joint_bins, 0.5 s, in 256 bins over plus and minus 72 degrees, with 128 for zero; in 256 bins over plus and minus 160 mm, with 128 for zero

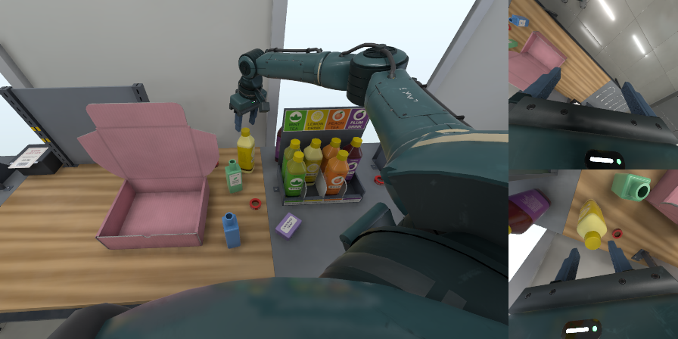R joints 90 48 -101 63 94 -69 8, 606 -385 217, 20 2 -98, -12 99 0, 52. L joints 168 33 -147 67 -38 115 -166, 382 337 664, 0 0 -100, 0 100 0, 110. Torso joints 496. Base. Head -36 46. Camera 94 -48 625, 56 -41 -72, -59 -81 0

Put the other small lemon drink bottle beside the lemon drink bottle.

124 127 128 126 127 132 127 120 128 128 128 128 128 128 128 255 128 128 128 128 128 128
